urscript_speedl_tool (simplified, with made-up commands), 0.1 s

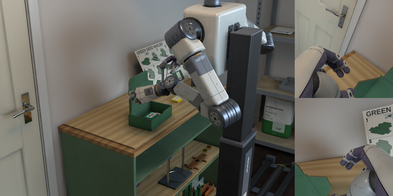R 108 673 2078, -64 62 -46, -64 -9 77, 60, tips 15 9 124, 23 84 125, 6 84 126, -10 41 65, -21 39 59. L -53 699 1746, -36 58 73, 91 5 41, 29, tips 15 -25 124, 24 -69 125, 6 -69 126, -10 -40 66, -21 -39 60. Base. Camera 903, 0 38 93, 100 0 0

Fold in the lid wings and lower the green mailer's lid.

right: speedl(in_tool([0.000, 0.031, 0.188, -0.07, 0.00, 0.06]), a=5)
right: rq_move(155)
right: set_thumb([0.000, 0.010, 0.000])
right: set_index([0.000, -0.020, 0.000])
right: set_middle([0.000, -0.010, 0.000])
right: set_ring([0.000, 0.000, 0.000])
right: set_little([0.000, 0.000, 0.000])
left: speedl(in_tool([0.003, -0.003, 0.159, 0.00, 0.00, 0.00]), a=5)
left: rq_move(179)
left: set_thumb([0.000, 0.000, 0.000])
left: set_index([0.000, 0.000, 0.000])
left: set_middle([0.000, 0.000, 0.000])
left: set_ring([0.000, 0.000, 0.000])
left: set_little([0.000, 0.000, 0.000])
set_base([0.000, 0.000, 0.00])
